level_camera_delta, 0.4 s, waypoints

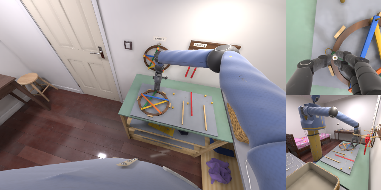R 139 817 741, 0 100 -1, -13 -1 -99, 7, tips 0 -15 177, 15 16 178, -15 12 178. Base. Camera 888, 0 78 62, 100 0 0

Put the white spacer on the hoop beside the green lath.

R530464482514511501501t500500500i500500500m500500500 B500500500
